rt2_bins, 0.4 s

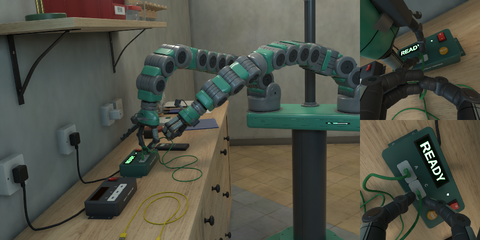R 811 -477 876, 6 -17 -98, -18 -97 16, 57, tips 0 -15 145, 12 104 127, -12 13 146. L 775 -407 908, 39 -68 -62, -88 -8 -47, 0, tips 0 7 130, 12 -3 130, -12 -2 132. Camera 1986 239 1279, -88 -42 -22, -42 91 -8

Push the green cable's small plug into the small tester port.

0 128 128 127 123 130 136 141 128 128 128 128 128 128 128 128 128 127 128 128 128 128 128 255 128 128 128 128 128 128 128 128 128
